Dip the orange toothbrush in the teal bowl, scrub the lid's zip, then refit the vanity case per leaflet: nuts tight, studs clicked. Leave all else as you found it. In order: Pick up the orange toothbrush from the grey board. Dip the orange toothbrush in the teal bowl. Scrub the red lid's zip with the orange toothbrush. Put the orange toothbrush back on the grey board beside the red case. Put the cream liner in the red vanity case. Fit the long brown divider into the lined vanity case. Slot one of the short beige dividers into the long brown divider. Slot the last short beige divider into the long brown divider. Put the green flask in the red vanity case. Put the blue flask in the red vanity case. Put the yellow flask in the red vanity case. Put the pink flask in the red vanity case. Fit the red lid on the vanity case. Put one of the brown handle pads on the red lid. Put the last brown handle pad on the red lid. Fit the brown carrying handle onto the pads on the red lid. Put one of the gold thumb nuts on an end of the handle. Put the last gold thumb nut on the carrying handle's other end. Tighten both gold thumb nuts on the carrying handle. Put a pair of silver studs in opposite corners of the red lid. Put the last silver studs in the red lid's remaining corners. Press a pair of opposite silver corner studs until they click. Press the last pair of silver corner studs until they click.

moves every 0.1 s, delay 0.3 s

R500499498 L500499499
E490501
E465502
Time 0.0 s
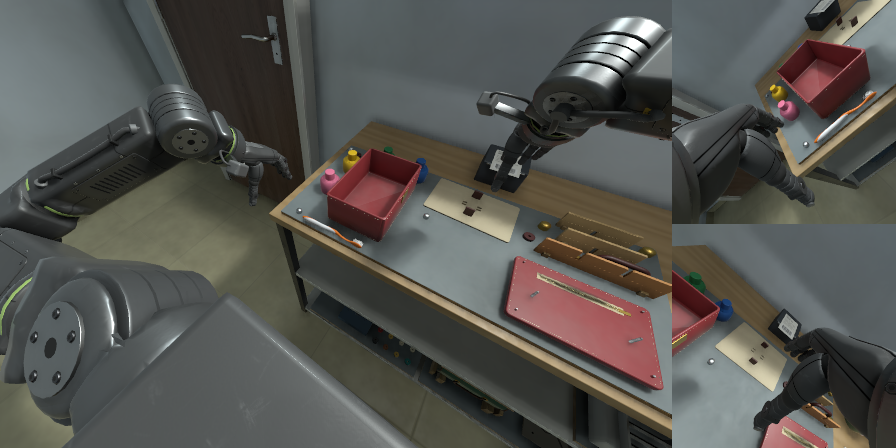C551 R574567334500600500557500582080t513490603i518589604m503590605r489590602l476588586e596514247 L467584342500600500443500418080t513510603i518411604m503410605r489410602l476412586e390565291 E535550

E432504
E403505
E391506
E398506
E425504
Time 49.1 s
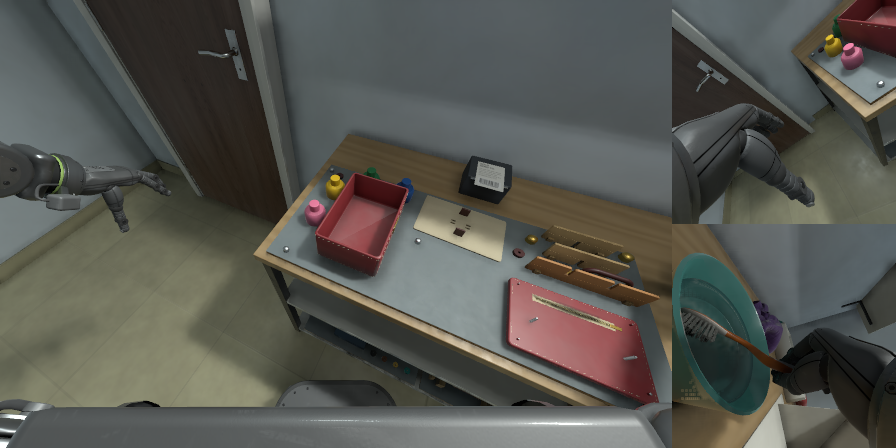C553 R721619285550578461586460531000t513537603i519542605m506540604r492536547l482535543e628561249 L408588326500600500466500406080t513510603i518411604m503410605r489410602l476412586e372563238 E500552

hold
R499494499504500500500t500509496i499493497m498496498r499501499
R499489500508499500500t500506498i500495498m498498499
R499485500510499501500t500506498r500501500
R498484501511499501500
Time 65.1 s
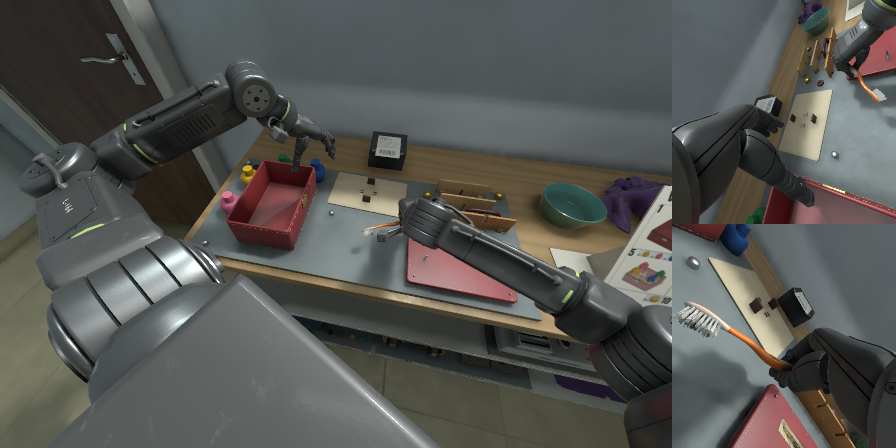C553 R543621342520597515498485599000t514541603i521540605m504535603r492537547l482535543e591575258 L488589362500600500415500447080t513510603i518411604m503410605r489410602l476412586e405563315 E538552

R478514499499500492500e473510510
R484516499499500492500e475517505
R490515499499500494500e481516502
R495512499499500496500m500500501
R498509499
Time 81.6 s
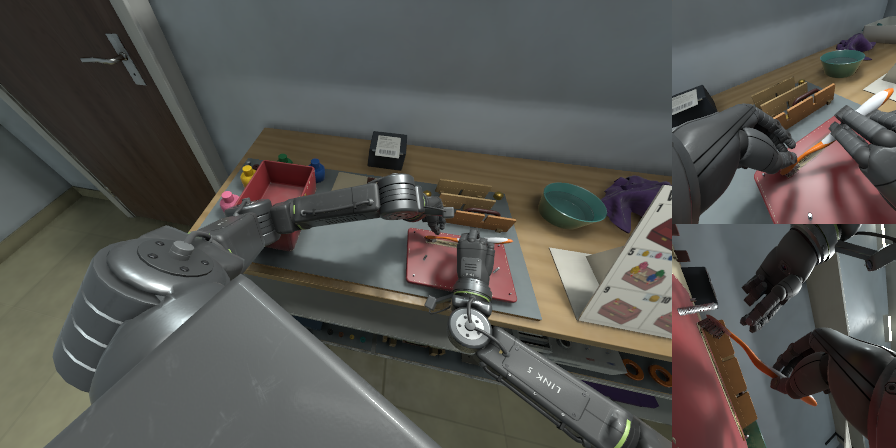C553 R578614324559537572479422558005t513530605i520548605m505549605r491536547l482535543e604597221 L561615334545587477455500411003t513468605i520453605m505453605r492467556l482467550e458600325 E538552

hold
hold
hold
L503505497
L507510495
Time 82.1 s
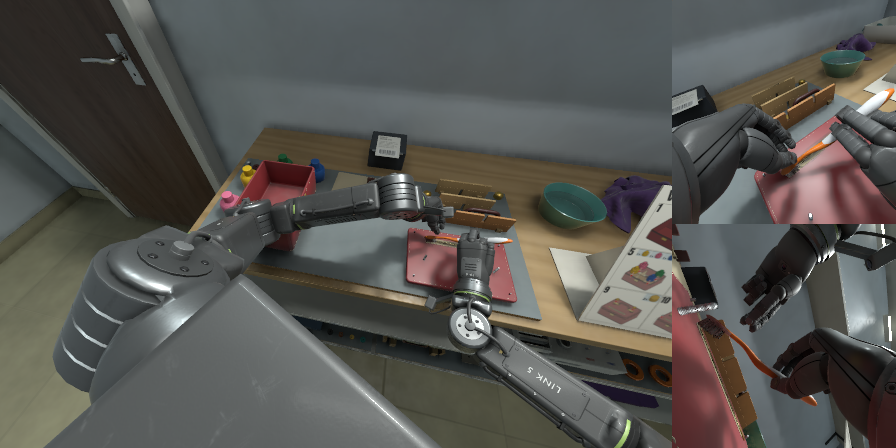C553 R578614324559537572479422558005t513530605i520548605m505549605r491536547l482535543e604597221 L561615334545587477455500411003t513468605i520453605m505453605r492467556l482467550e457600325 E538552

L508513494
L507511495
L504508496
L502506498
L500505499
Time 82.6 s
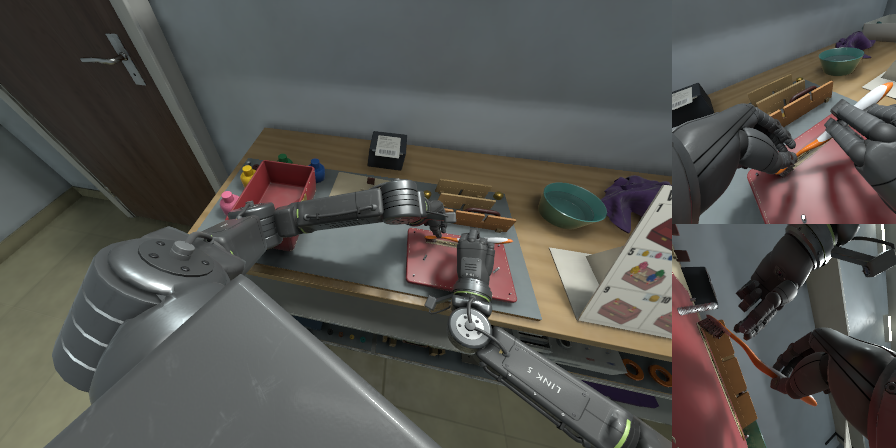C553 R578614324559537572479422558005t513530605i520548605m505549605r491536547l482535543e604597221 L563618333544587477455500411003t513468605i520453605m505453605r492467556l482467550e459601324 E538552

L500505499
hold
Lt499500500
Lm500501500
hold
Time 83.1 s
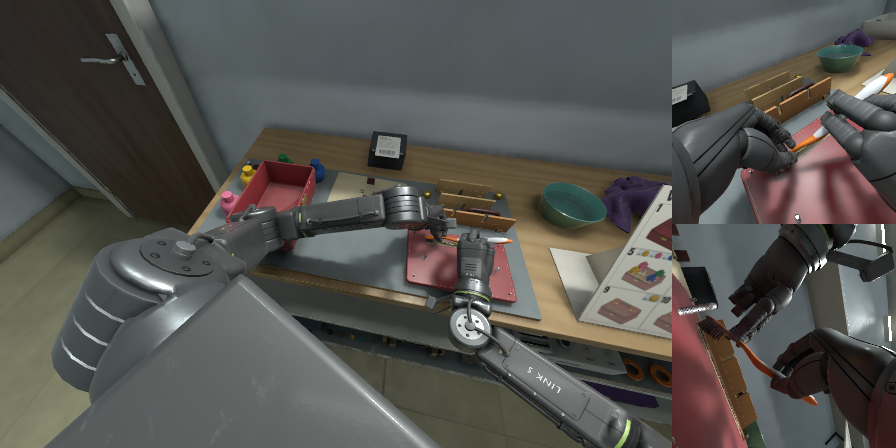C553 R578614324559537572479422558005t512530605i520548605m505549605r491536547l482535543e604597221 L564621333545587477455500411003t513469605i520453605m505452605r492467556l482467550e460602323 E538552

Li500501500
hold
R504499498 L504500498
R513499497 L513501496t499498499i500501500m500502499
R525499494 L525501494
